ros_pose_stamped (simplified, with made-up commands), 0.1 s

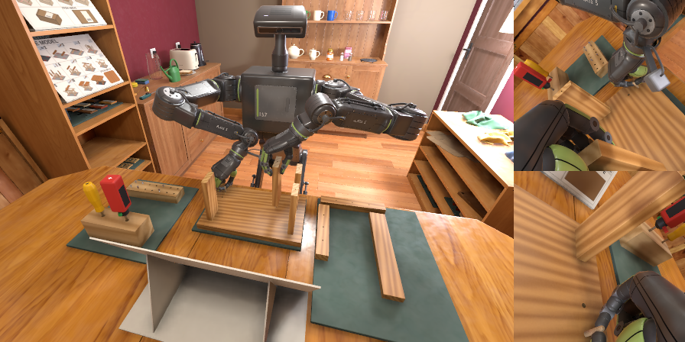R 360 -143 812, 1 -20 -98, 87 -47 11, 0, tips 18 37 106, 19 53 107, 7 44 64, -11 42 58, -22 41 52. L 430 69 983, 8 0 -100, -1 100 0, 12, tips 15 -30 124, 28 -56 125, 4 -58 126, -12 -59 120, -28 -57 109. Base. Camera 1055 164 1397, -81 -20 -56, -24 97 0
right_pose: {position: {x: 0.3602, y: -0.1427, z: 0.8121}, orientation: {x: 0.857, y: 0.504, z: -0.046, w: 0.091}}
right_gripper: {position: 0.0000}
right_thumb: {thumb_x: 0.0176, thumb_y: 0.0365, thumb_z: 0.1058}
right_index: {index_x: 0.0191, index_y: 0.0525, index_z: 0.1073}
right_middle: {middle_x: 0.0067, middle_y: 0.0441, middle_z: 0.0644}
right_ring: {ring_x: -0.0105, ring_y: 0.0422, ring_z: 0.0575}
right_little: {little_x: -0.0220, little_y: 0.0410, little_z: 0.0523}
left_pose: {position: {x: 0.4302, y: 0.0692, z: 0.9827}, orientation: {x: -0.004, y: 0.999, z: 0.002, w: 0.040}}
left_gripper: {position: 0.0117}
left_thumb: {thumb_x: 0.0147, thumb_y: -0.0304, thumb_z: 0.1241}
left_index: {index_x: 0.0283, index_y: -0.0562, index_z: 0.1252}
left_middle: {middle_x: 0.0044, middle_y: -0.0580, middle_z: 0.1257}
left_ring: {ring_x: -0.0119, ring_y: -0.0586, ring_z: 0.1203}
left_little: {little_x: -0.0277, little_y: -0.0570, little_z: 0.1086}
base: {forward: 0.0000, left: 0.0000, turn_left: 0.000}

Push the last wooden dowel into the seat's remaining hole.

right_pose: {position: {x: 0.3610, y: -0.1424, z: 0.8112}, orientation: {x: 0.858, y: 0.504, z: -0.046, w: 0.092}}
right_thumb: {thumb_x: 0.0186, thumb_y: 0.0404, thumb_z: 0.1040}
right_index: {index_x: 0.0201, index_y: 0.0495, index_z: 0.1063}
right_middle: {middle_x: 0.0066, middle_y: 0.0442, middle_z: 0.0644}
right_ring: {ring_x: -0.0107, ring_y: 0.0423, ring_z: 0.0573}
right_little: {little_x: -0.0214, little_y: 0.0412, little_z: 0.0529}
left_pose: {position: {x: 0.4303, y: 0.0690, z: 0.9830}, orientation: {x: -0.004, y: 0.999, z: 0.001, w: 0.040}}
left_gripper: {position: 0.0000}
left_thumb: {thumb_x: 0.0196, thumb_y: -0.0689, thumb_z: 0.1058}
left_index: {index_x: 0.0198, index_y: -0.0330, index_z: 0.1131}
left_middle: {middle_x: 0.0049, middle_y: -0.0494, middle_z: 0.1213}
left_ring: {ring_x: -0.0121, ring_y: -0.0530, ring_z: 0.1177}
left_little: {little_x: -0.0276, little_y: -0.0569, little_z: 0.1086}
base: {forward: -0.0001, left: 0.0000, turn_left: 0.000}
